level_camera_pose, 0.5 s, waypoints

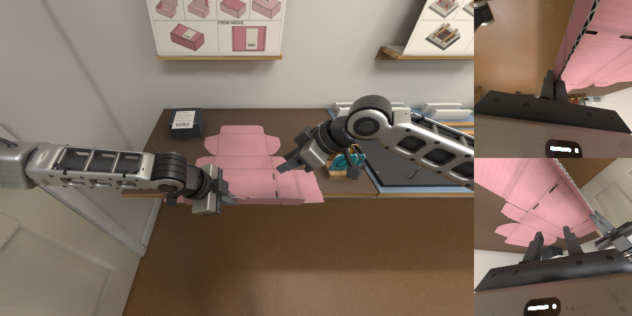R 128 353 313, -47 85 26, -53 -3 -85, 40. L -16 437 250, 53 83 19, 0 -23 97, 3. Base. Head 0 47. Camera 481, 0 73 68, 100 0 0
R532588328453585526447497415040 L496609313553583519500477597003 B500500500 E500500

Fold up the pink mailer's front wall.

R544587316444582505489499401027 L496610320553577464499543590000
